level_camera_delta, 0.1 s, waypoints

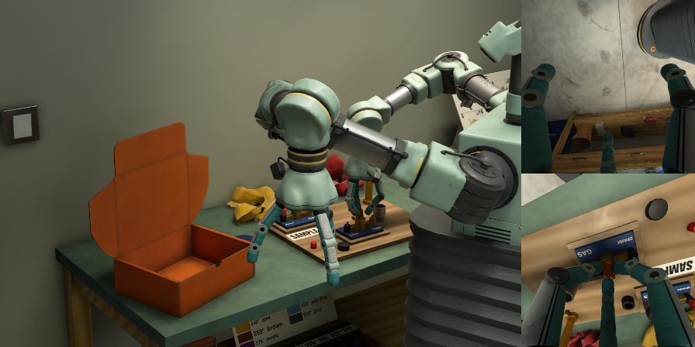R 259 828 2061, 0 100 0, -97 0 25, 19, tips 0 -18 146, 15 9 146, -15 9 146. L 72 578 1241, 0 100 0, 53 0 85, 142, tips 0 82 147, 71 -41 147, -71 -41 147. Base. Camera 913, 0 33 94, 100 0 0

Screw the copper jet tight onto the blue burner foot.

R499500500500498500499t500500500i500499500m500500500 L500500500500500500500 B500500500
